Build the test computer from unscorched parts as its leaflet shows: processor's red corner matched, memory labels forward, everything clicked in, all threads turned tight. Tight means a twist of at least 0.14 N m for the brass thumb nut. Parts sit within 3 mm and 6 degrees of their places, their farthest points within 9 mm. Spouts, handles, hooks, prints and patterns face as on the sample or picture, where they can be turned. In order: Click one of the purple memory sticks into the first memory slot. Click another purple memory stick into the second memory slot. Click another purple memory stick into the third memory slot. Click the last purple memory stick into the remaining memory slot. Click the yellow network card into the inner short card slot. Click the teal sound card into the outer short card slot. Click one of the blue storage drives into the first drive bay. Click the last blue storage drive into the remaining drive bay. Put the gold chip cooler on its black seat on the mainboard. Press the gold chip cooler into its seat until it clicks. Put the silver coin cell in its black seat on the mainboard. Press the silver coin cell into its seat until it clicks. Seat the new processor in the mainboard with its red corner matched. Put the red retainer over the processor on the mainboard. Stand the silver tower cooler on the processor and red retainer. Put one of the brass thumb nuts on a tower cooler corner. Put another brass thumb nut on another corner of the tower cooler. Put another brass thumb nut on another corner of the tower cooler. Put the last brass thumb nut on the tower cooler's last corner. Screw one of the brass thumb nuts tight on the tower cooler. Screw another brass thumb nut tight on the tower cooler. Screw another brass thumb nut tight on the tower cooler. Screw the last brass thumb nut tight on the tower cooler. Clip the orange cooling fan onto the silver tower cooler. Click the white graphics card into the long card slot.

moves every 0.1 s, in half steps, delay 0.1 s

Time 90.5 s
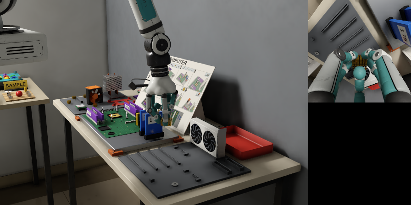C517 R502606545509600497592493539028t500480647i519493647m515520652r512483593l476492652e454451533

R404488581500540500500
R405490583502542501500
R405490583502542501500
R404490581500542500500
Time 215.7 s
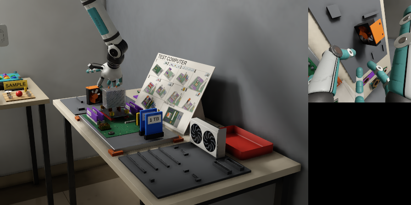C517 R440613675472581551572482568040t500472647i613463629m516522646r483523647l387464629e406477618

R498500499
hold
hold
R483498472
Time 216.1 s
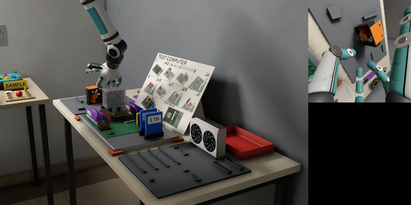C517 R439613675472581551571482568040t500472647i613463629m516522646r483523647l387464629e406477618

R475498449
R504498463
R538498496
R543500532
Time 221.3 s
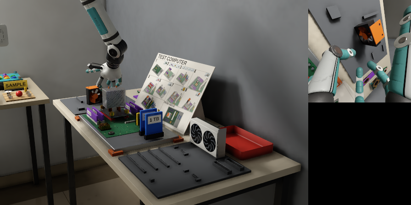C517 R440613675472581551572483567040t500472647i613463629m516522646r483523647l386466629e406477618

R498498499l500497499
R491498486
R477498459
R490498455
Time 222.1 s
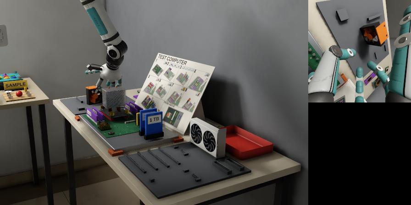C517 R442613670471581551573484567040t500472647i613463629m516522646r483523647l394454631e407479617

R483494532l493514499
R463494496l493513498
R458498454l495502496
R487496450l497498497
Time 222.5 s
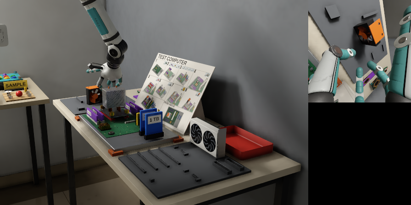C517 R438613673472581551572483567040t500472647i613463629m516522646r483523647l389466631e406475617

R527496480l497497497
R541498510
R534500522l498501499
R525498525
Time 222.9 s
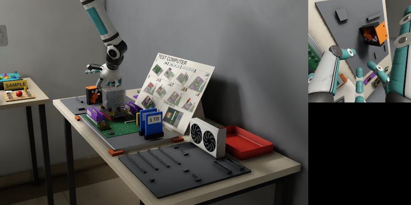C517 R441613669471581551572483567040t500472647i613463629m516522646r483523647l391457631e407477616

R521496523l495511499
R518496520l494514499
Rl495517502
Rl496519502
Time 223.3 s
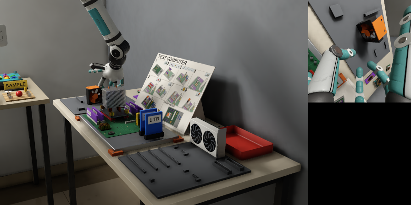C517 R443613672472581551575487564040t500472647i613463629m516522646r483523647l389450625e407479617

Rl495520502
Rl496521503
R513494516l495522502
R511494526l496522503
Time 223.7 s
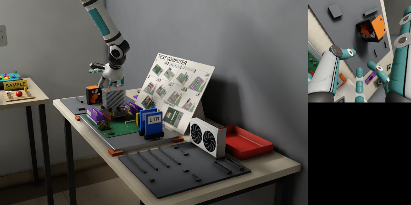C517 R442614672472582551576487563040t500472647i613463629m516522646r483523647l387453625e407479617

R500494528l496523503
R483494517l497524504
R475492492l500523506
R476492463l504520508
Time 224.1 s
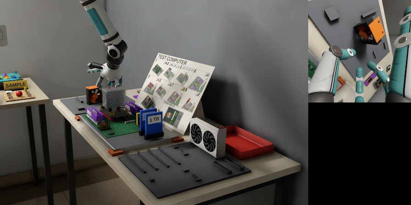C517 R439613674473581551576486563040t500472647i613463629m516522646r483523647l381466624e405476618

R491498451504488495500l505505505
R527496474l502493501
R544498509l499489498
R542500542l495491495
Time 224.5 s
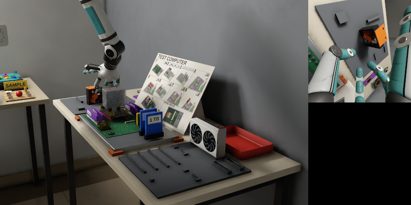C517 R439613669472581552572482567040t500472647i613463629m516522646r483523647l394478637e407476615

R512500546l493493493
R470498523l495492494
R450496485l497494496
R459496452
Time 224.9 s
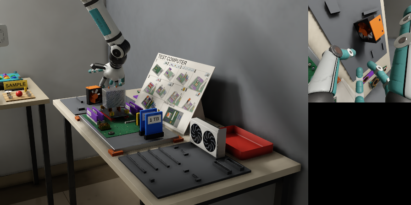C517 R441613676472581551571482568040t500472647i613463629m516522646r483523647l389467631e406478619

R490498453
R528498483
R541500510
R533500521
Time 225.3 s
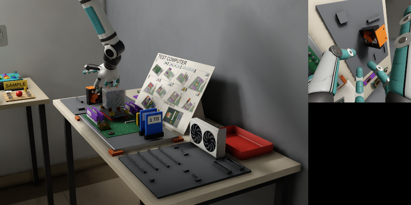C517 R440613669471581551572483568040t500472647i613463629m516522646r483523647l389459630e407477616

R525498525
R521496523l496511501
R517494517l497515502
Rl497517504
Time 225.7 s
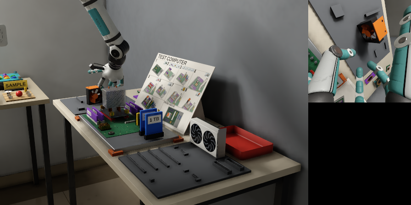C517 R442614672472581551575486565040t500472647i613463629m516522646r483523647l388450625e407479617

R515492512l495518502
Rl495519502
Rl497521504
R508494514l498522504
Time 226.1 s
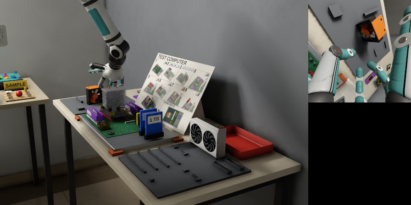C517 R442614672472581551576487563040t500472647i613463629m516522646r483523647l387451624e407479617

R495492519l500523506
R482492519l500523506
R472492513l502521507
R471496502l502518505
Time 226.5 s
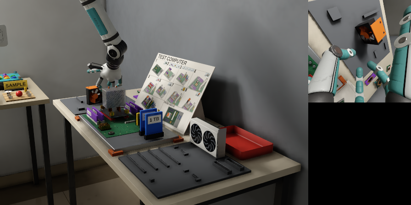C517 R439613674473581551575485564040t500472647i613463629m516522646r483523647l384468627e405476619

R478498491l503498502
R489488489l503489501
R497476492l501488499
R494458493l501492499
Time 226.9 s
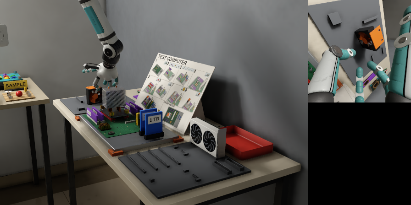C517 R435612673472581551572482567040t500472647i613463629m516522646r483523647l387468630e404473618

R488438491
R476432484
R464434477
R459464473
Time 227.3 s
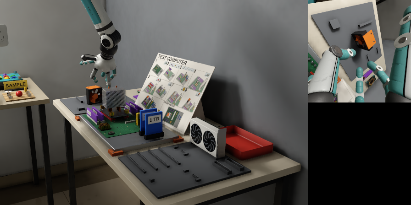C517 R432599671472581551571482568040t500472647i613463629m516522646r483523647l388463629e399460615

R461512474
R473552481
R487570490
R495566496
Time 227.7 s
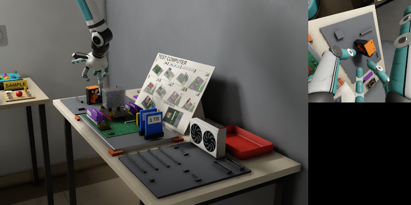C517 R425604666472581551571482568040t500472647i613463629m516522646r483523647l388463629e401464615

R497548497
R499526497
hold
hold
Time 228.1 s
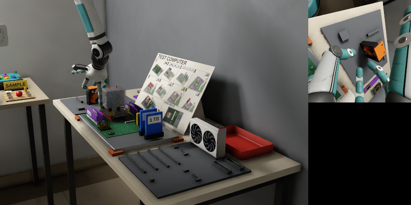C517 R424613666472581551571482568040t500472647i613463629m516522646r483523647l388463629e403469616

hold
R481498471
R472498450
R503496465
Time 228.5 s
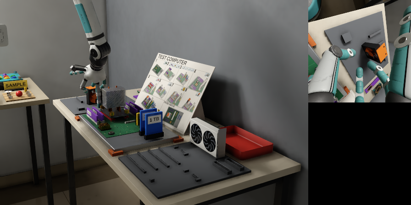C517 R421613661472581551571482568040t500472647i613463629m516522646r483523647l388463629e404467614

R538498496
R543500532
R530498555l498502499
R499498542503496497500l497509501
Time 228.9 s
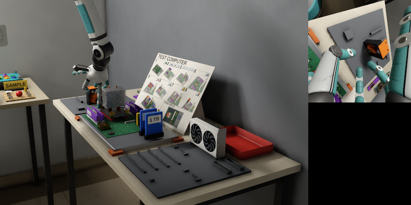C517 R426613663471581551573485566040t500472647i613463629m516522646r483523647l392452629e405470614

R468498511l495510500
R457498468l498504499
R471496443l499501499
R510496459
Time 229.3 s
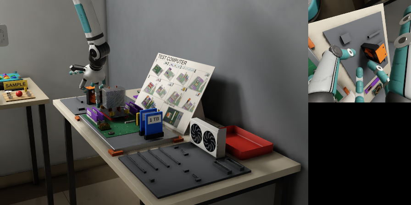C517 R421613661472581552572482567040t500472647i613463629m516522646r483523647l389464631e404467614

R543498493l498499498
R543500532l498499498
R530500555l496503498
R498498544l494508498
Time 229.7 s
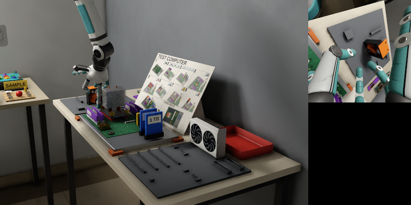C517 R428613665472581551573484566040t500472647i613463629m516522646r483523647l393458633e404471615

R462498509l493507496
R453496467l497502497
R471496443l498500499
R509498461l497498497
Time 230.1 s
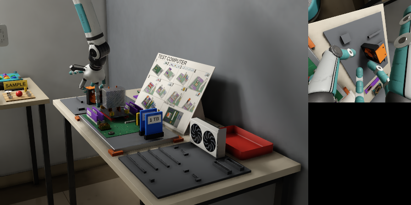C517 R421613661472581552572482567040t500472647i613463629m516522646r483523647l389465631e404467614

R543500495l498499498
R543500532
R531498553l498502499
R499498542
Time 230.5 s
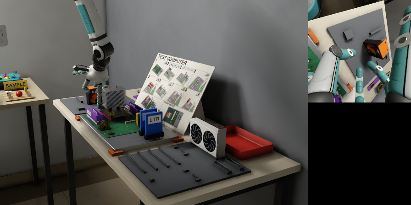C517 R427613665471581551574485565040t500472647i613463629m516522646r483523647l392453630e404471615

R470498512l495511500
R457498468l498504499
R471496443
R509496461l499500499
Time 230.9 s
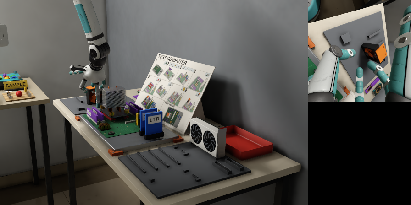C517 R421613663472581552572482567040t500472647i613463629m516522646r483523647l388464630e403468616

R541498494
R543500532
R532500555l497502499
R500498543l495511499
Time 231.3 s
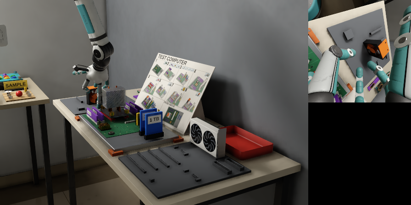C517 R427613663471581551574484566040t500472647i613463629m516522646r483523647l393453630e405470614

R466498510l493510497
R455498467l498502499
R471496443l497498497
R510498459l497498497
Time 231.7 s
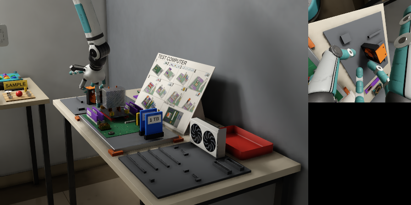C517 R421613661472581552572482567040t500472647i613463629m516522646r483523647l388464630e404467614

R542498493l499499499
R543500532
R532498555l498502499
R500498545l495511499
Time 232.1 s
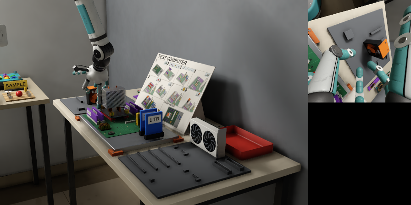C517 R427613663471581551574484566040t500472647i613463629m516522646r483523647l392452629e405470613

R468498511l492511497
R455498467l498503499
R471496443
R509496461
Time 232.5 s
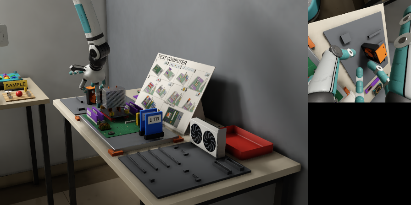C517 R421613663472581552572482567040t500472647i613463629m516522646r483523647l387464629e403468616

R543498495l500499500
R543500532
R533500554l498502499
R506498539l495510499
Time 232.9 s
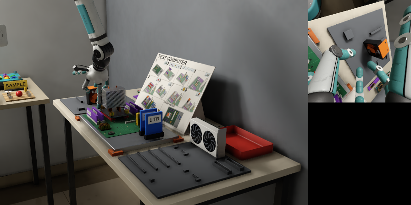C517 R427613665472581551574484566040t500472647i613463629m516522646r483523647l393454631e404471615

R479498509l494512499
R472498494l498503499
hold
hold
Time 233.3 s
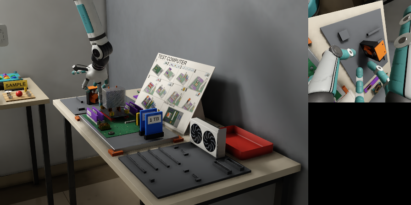C517 R424613666472581552572482567040t500472647i613463629m516522646r483523647l388465630e403469616

Rl498499498
R496498494
R481498471l498499498
R474498451
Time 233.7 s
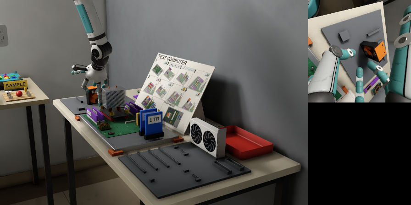C517 R423613664472581551571482568040t500472647i613463629m516522646r483523647l387464629e404468615

R505498465
R540498496
R543500532
R532498555l498502499
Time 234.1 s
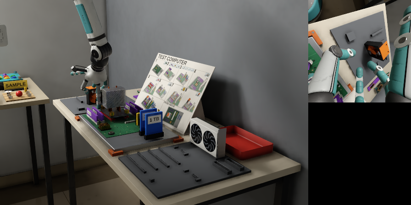C517 R426613660471581552573483567040t500472647i613463629m516522646r483523647l391456630e405469612

R500496543l497511501
R466498510l494509498
R455498467l497503498
R471496443l499500499
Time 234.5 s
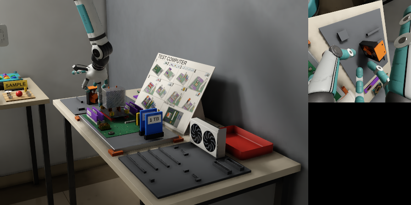C517 R423613666472581551572483567040t500472647i613463629m516522646r483523647l388464630e403470617

R510498459l500499500
R543498493l498498498
R543500532l498499498
R530498555l496502497
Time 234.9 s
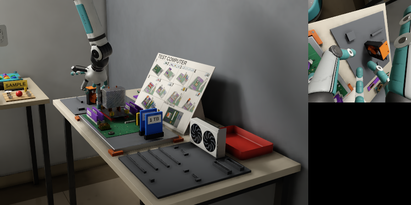C517 R426613662471581552573484566040t500472647i613463629m516522646r483523647l393454631e405470614

R499498542l495510499
R466498510l493509497
R455498467l496502497
R471496443l497499497
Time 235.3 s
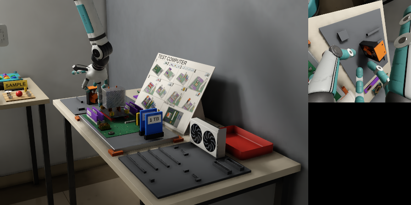C517 R423613666472581551572483567040t500472647i613463629m516522646r483523647l388464631e403470617

R510498459l499499499
R543498495l499499499
R545500533
R532498555l498503499
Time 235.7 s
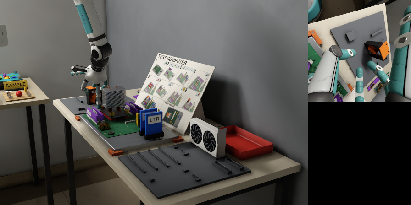C517 R426613662471581551573484566040t500472647i613463629m516522646r483523647l392453630e405470614

R499496542l495511500
R466498510l493510498
R455498467l498503499
R471496443l500500499
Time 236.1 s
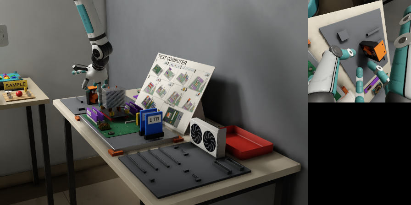C517 R422613664472581551572482567040t500472647i613463629m516522646r483523647l387465630e403468616

R509498461l500499499
R543500495
R543500532
R530498555l499503501
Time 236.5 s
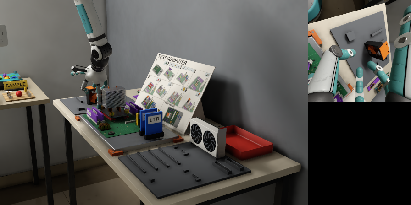C517 R426613662471581551573484566040t500472647i613463629m516522646r483523647l393454630e405470614

R499498542l494510499
R467498508
R455498467
R471496443l498499498
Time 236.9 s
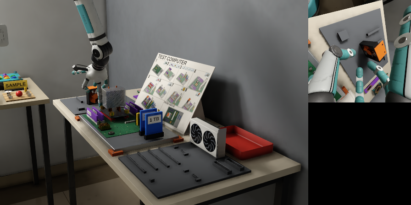C517 R422613664472581551572482567040t500472647i613463629m516522646r483523647l388465631e403468616

R509496461
R543498495l498499498
R545500533l500500499
R533500554l498502499
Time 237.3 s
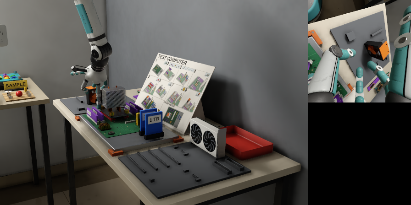C517 R426613662471581551573484566040t500472647i613463629m516522646r483523647l391453629e405470614

R500498543l496511500
R468498511l493512498
R455498467l498504499
R471496443l499500499
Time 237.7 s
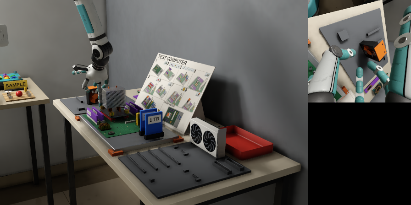C517 R422613664472581551572482567040t500472647i613463629m516522646r483523647l387465629e403468616

R509496461
R541498494l500499500
R543500532l500499500
R535500554l499503500
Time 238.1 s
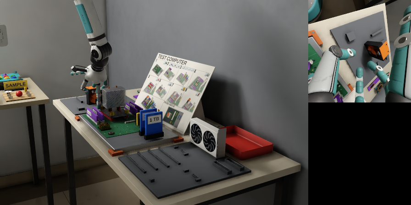C517 R426613661471581551573484566040t500472647i613463629m516522646r483523647l391454629e405470613

R506498541l495511500
R479498509l492512498
R473498492l497503499
R488496493l500499500
